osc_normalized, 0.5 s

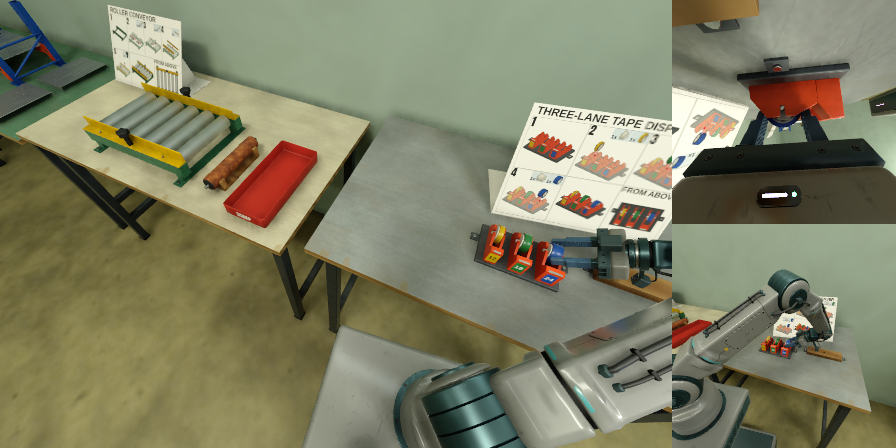R 499 -238 54, 13 82 -57, -99 16 0, 48. Base. Camera -7 172 664, 56 18 -81, 31 -95 0

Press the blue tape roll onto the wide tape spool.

[0.002, 0.000, -0.001, 0.000, 0.000, 0.000, -0.16, 0.000, 0.000, 0.000]
